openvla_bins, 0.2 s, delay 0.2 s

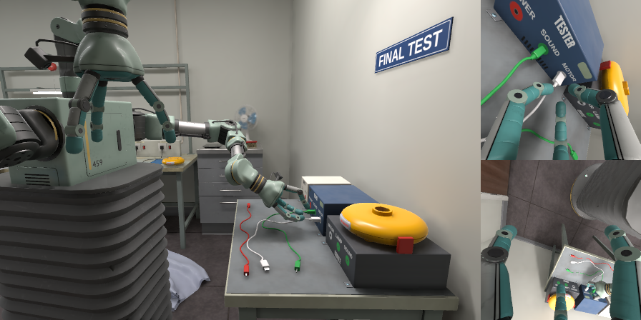R -196 -36 401, 1 98 18, 19 -18 97, 142, tips 0 -82 147, 71 41 147, -71 41 147. L 197 166 811, 85 53 -2, 52 -83 -22, 28, tips 0 22 147, 20 -11 147, -19 -11 147. Base. Camera 386, -1 -98 -18

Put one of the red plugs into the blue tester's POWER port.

128 128 128 128 128 128 255 128 128 128 128 128 128 128 128 128 105 125 115 129 156 134 51 128 128 128 128 128 128 128 128 128 128 128 128
